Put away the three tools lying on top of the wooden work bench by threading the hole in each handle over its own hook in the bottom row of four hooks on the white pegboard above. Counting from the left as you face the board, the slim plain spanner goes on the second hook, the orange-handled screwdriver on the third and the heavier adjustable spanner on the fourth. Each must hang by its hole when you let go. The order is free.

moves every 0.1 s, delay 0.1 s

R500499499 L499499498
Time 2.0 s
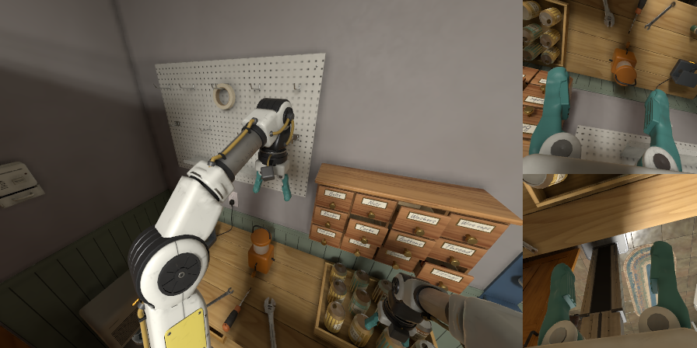C527 R587656309500600500590500456072e561554254 L507564348500600500410500543072e467554293

L499502499500499501500
L498507501501498503500
L496514505501496506500e496501503
L495521507501493508496e494503507
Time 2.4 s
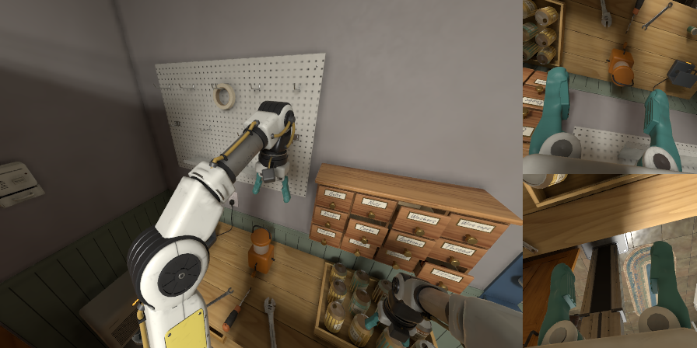C527 R588656309500600500590500456072e561554254 L506567349496600501409496541072e466554293

L493530510501490511500e492505512
L492538513502489515500e495505512
L492545514503489516500e499503510
L493552513504489517494
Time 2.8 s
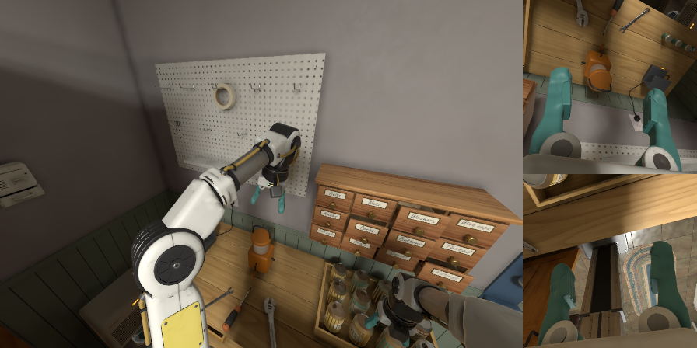C527 R588656309500600500590500456072e562554254 L504580354479598501406480528068e464555297

L494556510503491514500
L496559506502494510497
L498560501500495505500
L499560496499495501500
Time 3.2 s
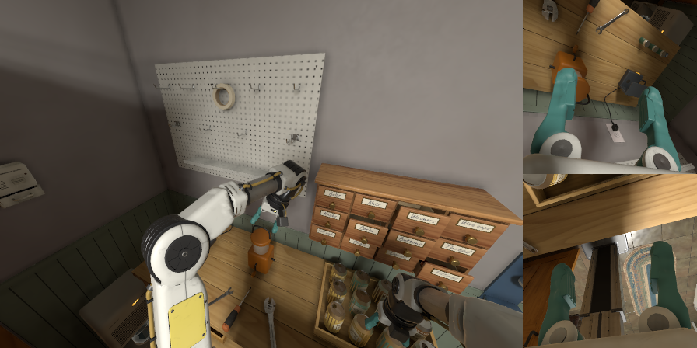C527 R587656309500600500590500456072e561554254 L502607358461592500409462516059e464558303

L500560492498494497500
L501560488497493494495
L503559485496493492500
L505558482496493491497e492510514
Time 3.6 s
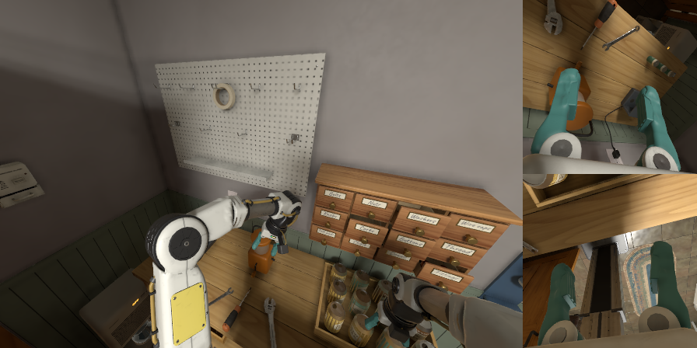C527 R587656309500600500590500456072e561554254 L502633354467594492406467509054e461562309

L506557479496494490500e492511514
L507556476495495489497e490513516
L507553474493495488500e488516517
L507548473492495487500
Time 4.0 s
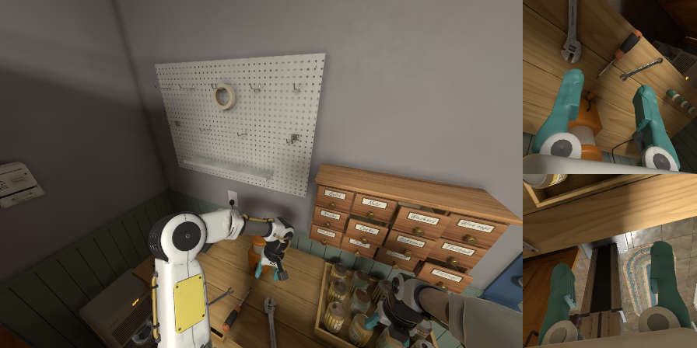C527 R587656309500600500590500456072e561554254 L504654346479596484402479504048e458565314

L506540475492495487500
L505531479493495488497
L504522484494495491500
L503514488496496493500
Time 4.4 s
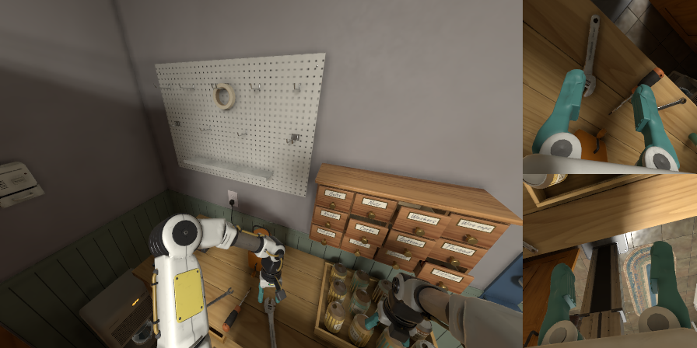C527 R588656309500600500590500456072e561554254 L507671336497596471400497497045e452574322

L502507493498498496500
hold
hold
L500499499500500500500
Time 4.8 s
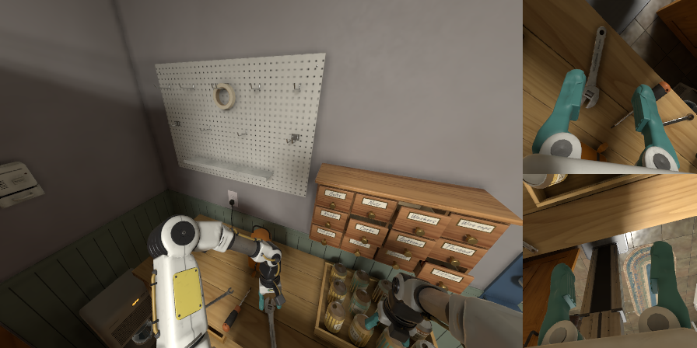C527 R588656309500600500590500456072e561554254 L508673334501595469400500496045e451576322

hold
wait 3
L500504497
L500511496
L500520495
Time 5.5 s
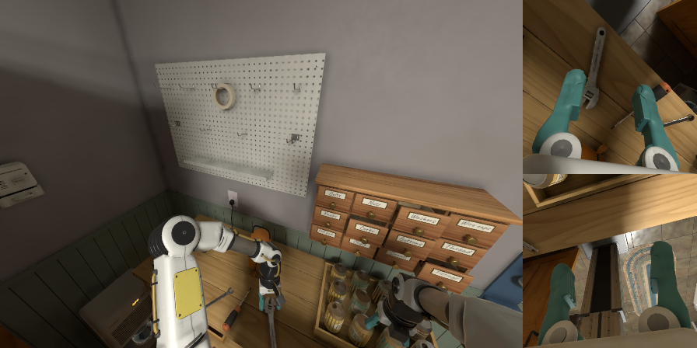C527 R588656309500600500590500456072e561554254 L508674334501595469400500495045e451576323

L501527494
L502534493
L502538492e513519518
L501537492e514519516
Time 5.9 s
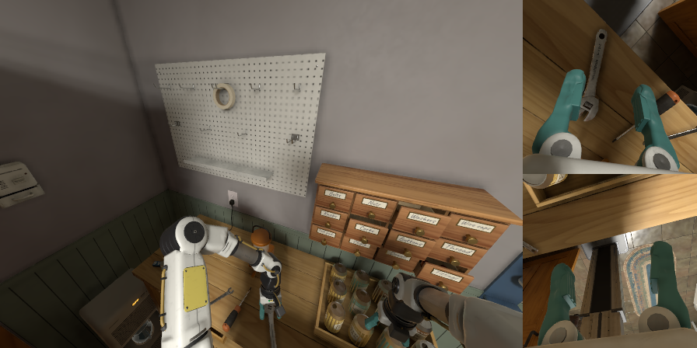C527 R588656309500600500590500456072e561554254 L508686332501595469400500495045e453582328

L501532493e512517513
L501523495
L500515496
L499507497
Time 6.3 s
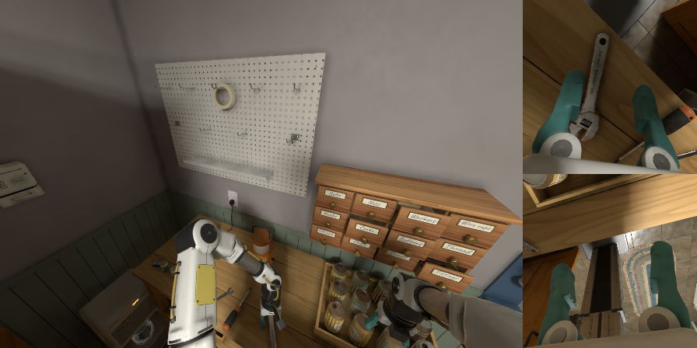C527 R587656309500600500590500456072e561554254 L509699329501595469400500495045e458590334

hold
L500499499
hold
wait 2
L501504503
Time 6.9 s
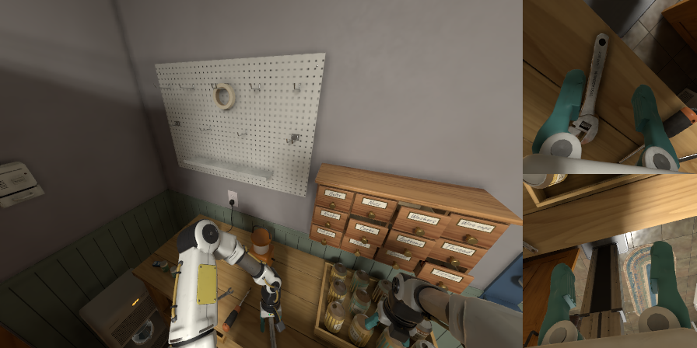C527 R587656309500600500590500456072e561554254 L509700329501595469400500495045e459590334

L501510507
L502518513
L502523518500499500500
L502527521
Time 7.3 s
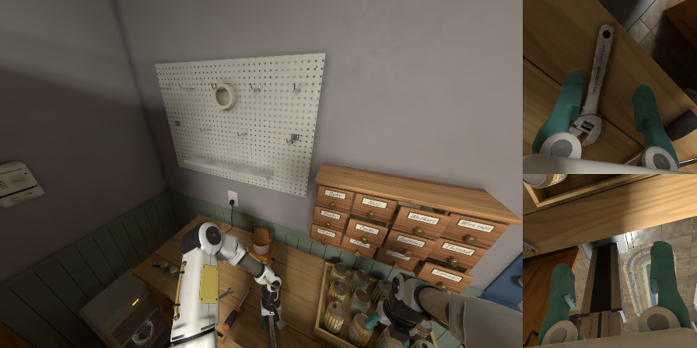C527 R587656309500600500590500456072e561554254 L510707335501595469400500495045e460597338

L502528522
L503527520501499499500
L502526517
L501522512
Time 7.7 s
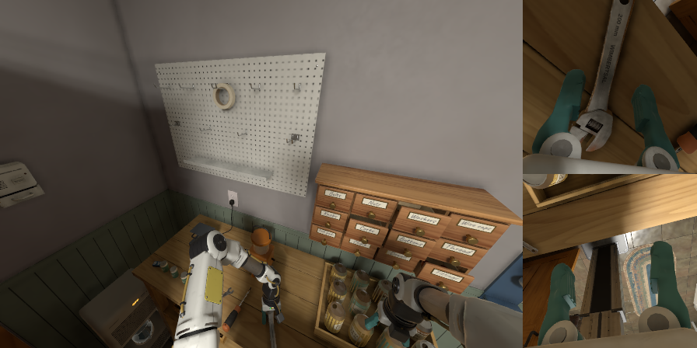C527 R587656309500600500590500456072e561554253 L511717342502595469400500494045e461607340

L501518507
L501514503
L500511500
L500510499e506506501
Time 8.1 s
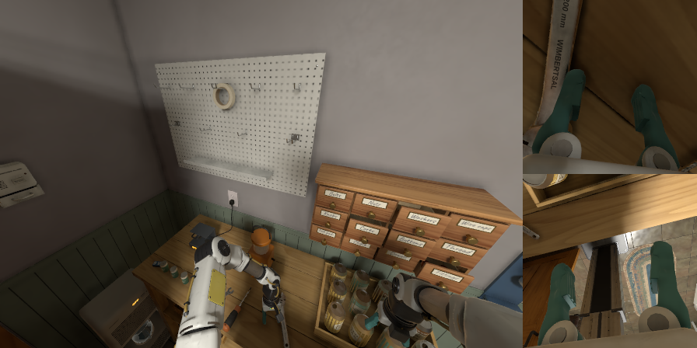C527 R587656309500600500590500456072e561554253 L511725345502595469400500494045e463615341

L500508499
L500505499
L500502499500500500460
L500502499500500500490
